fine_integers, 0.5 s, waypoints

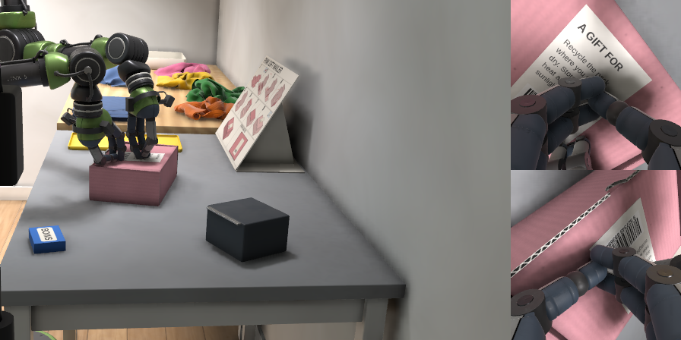R 423 -24 869, 25 63 -74, 27 69 67, 0, tips 0 0 142, 12 4 147, -12 5 147. L 481 11 875, 2 3 -100, 69 -73 -1, 0, tips 0 3 144, 12 -2 145, -12 -2 145. Base. Camera 795 -1470 1284, -3 96 -28, 100 6 7
42251,-2397,86874,5226,27605,10699,0,0,3,14245,1152,434,14703,-1151,475,14659,48051,1066,87491,-28986,-11519,-458,0,0,280,14360,1152,-178,14530,-1151,-208,14504,0,0,0

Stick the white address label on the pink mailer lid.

42186,-2730,86585,5254,27623,10650,0,0,-95,14263,1152,-130,14404,-1151,-117,14460,43843,5300,86784,-28926,-11500,-349,0,0,-515,14067,1152,379,14319,-1152,394,14308,-11,6,3
